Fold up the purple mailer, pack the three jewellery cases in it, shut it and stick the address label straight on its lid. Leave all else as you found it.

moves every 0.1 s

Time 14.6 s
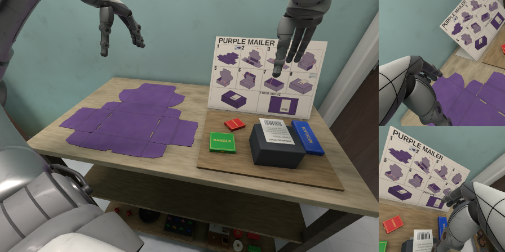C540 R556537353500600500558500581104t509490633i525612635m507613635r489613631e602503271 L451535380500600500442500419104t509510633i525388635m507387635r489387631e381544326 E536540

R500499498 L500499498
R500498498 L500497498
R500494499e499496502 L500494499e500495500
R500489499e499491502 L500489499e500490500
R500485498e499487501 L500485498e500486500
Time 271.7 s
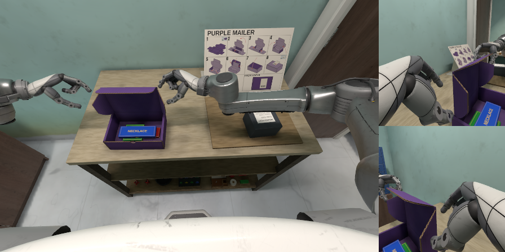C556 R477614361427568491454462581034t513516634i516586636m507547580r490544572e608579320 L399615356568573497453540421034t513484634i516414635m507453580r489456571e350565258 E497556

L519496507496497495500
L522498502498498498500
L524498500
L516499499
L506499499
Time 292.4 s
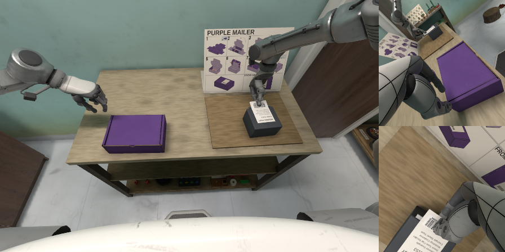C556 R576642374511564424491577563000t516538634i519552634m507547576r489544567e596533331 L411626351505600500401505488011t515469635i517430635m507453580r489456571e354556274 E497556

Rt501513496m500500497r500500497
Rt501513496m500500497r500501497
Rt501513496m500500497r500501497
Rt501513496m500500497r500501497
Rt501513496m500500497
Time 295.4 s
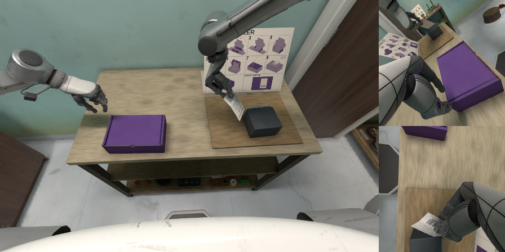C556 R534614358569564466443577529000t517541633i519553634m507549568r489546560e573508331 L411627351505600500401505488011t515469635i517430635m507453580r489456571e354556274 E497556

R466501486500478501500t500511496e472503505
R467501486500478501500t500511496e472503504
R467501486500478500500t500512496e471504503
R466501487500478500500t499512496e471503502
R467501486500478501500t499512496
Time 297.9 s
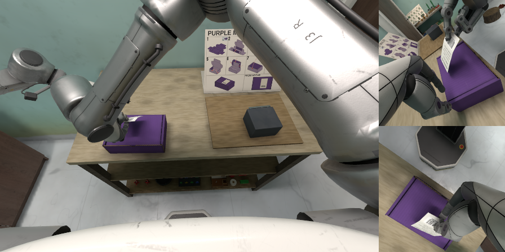C556 R445619331498564577502577436000t517541633i519553634m507549568r489546560e512517323 L412627351505600500401505488011t515469635i517430635m507453580r489456571e355556275 E497556

Rt498512496
Rt498512496
Rt498512496
R501501499t498512495
R501508502t498512495
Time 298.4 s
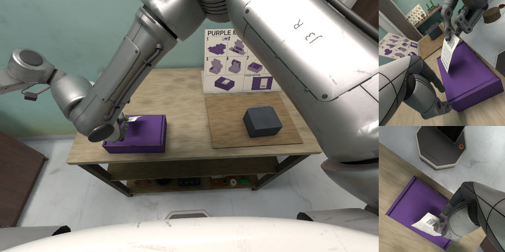C556 R445619331497564577502577436000t517541634i519553634m507549568r489546560e512517323 L412627351505600500401505488011t515469635i517430635m507453580r489456571e355556275 E497556

R501515505500501500500t498512495
R501517505500502500500t498512496
R501517503t498512496i501491497 L505500499
R501515500t498512496 L517502498
R501514497t498512496 L530505497
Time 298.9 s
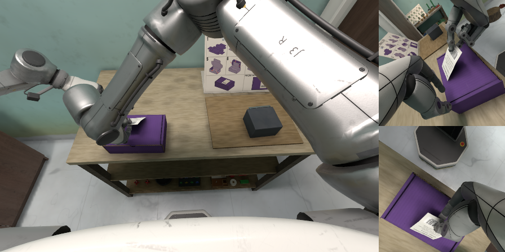C556 R445628333499564577501577436000t517541633i518553635m507549568r489546560e511524324 L415627351505600500401505488011t515469635i517430635m507453580r489456571e356557276 E497556

R502514495t498513495i502490496e500520504 L536506497
R502514495t498513495e502526506 L537505498
R501513495t498513495e502525505 L536505498
R501513495t498513495e502523504 L535506497
R501512494t498513495e502520503 L533507497
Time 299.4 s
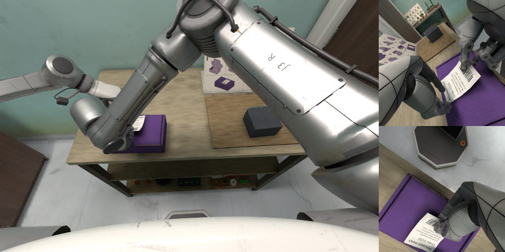C556 R444636331499564577501577436000t517541633i519553635m507549568r489546560e511535326 L434631350505600500401505488011t515469635i517430635m507453580r489456571e360560283 E497556

R501510495t498513495e502516502 L529508498
R501506497t498513495e501510501 L521512498
R501501498t498513495e499506500 L514514498
Rt498513495e500501500 L508514499
Rt498513495 L504513499
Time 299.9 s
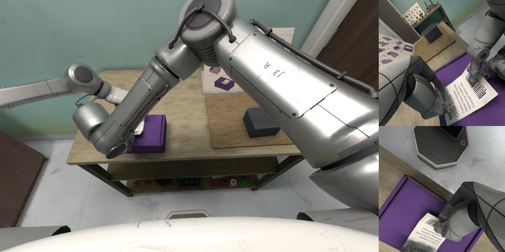C556 R444639330499564577501577436000t517541633i519553635m507549568r489546560e511539327 L444639350505600500401505489011t515469635i517430635m507453580r489456571e364565288 E497556

Rt498513495 L502511499
Rt498513495 L502508499
Rt498513495 L502508499
Rt498513495
Rt497513495 L501507499500500499500t500500499
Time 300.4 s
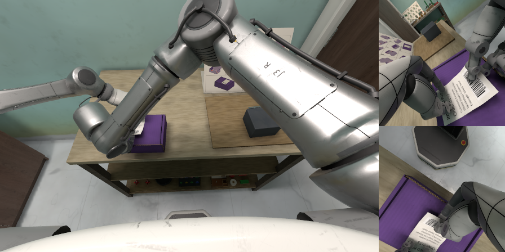C556 R444639331499564577501577436000t517541633i519553635m507549568r489546560e511539328 L444641351504600500401504488011t515469634i517430635m507453580r489456571e364566290 E497556

Rt497513495
Rt497513495
Rt497513495
R501499500t497513495 Lt500498500i500503499
R501499501t497513495 Lt501492499i501508498m500500497r500500498
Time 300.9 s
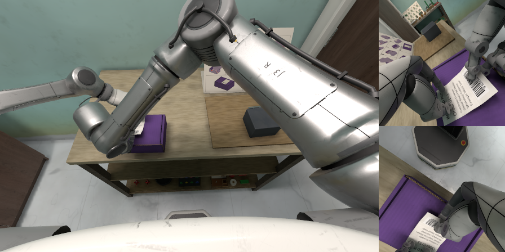C556 R444639331499564577501577436000t517541633i519553635m507549568r489546560e511539328 L444641351504600500401504488012t515470633i517430635m507453580r489456571e364566290 E497556

Rt497513495 Lt501487497i502513496r500500497
Rt497513496 Lt501486497i502512497m500500496r500500497
Rt497513496 Lt501488497i501506498m500500497r500500497
R501499500t497512496 Lt499508503i498488504m500500499r500500499
Rt499506498i501495498 Lt497514505m500500502r500500504
